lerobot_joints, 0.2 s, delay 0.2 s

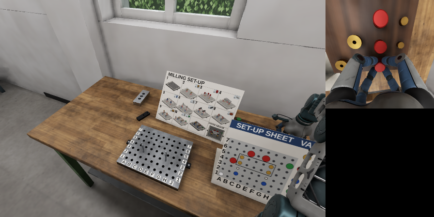R joints 26 -12 39 78 -1 58 36, 682 -187 910, 9 -1 -100, 65 -76 7, 24, tips 0 -20 157, 21 0 157, 0 23 157, -23 0 157. Torso joints 574. Base. Head 24 43. Camera 16 196 1552, 67 30 -68, 41 -91 0
{"j1.pos": 25.9, "j2.pos": -12.0, "j3.pos": 38.6, "j4.pos": 78.4, "j5.pos": -0.8, "j6.pos": 58.0, "j7.pos": 36.0, "grip.pos": 15, "thumb_x.pos": 0.0, "thumb_y.pos": -20.1, "thumb_z.pos": 157.4, "index_x.pos": 20.5, "index_y.pos": 0.0, "index_z.pos": 156.8, "middle_x.pos": 0.0, "middle_y.pos": 22.9, "middle_z.pos": 157.4, "ring_x.pos": -22.8, "ring_y.pos": 0.0, "ring_z.pos": 157.4, "t1.pos": 574.5, "forward.pos": 0.0, "left.pos": 0.0, "turn_left.pos": 0.0, "pan.pos": 24.1, "tilt.pos": 43.0}

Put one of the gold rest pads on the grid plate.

{"j1.pos": 25.8, "j2.pos": -11.5, "j3.pos": 39.8, "j4.pos": 76.4, "j5.pos": -1.4, "j6.pos": 59.1, "j7.pos": 36.0, "grip.pos": 20, "thumb_x.pos": 0.0, "thumb_y.pos": -24.6, "thumb_z.pos": 157.6, "index_x.pos": 25.2, "index_y.pos": 0.0, "index_z.pos": 157.0, "middle_x.pos": 0.0, "middle_y.pos": 27.5, "middle_z.pos": 157.6, "ring_x.pos": -27.7, "ring_y.pos": 0.0, "ring_z.pos": 157.6, "t1.pos": 574.5, "forward.pos": -0.1, "left.pos": 0.0, "turn_left.pos": 0.0, "pan.pos": 24.0, "tilt.pos": 43.0}
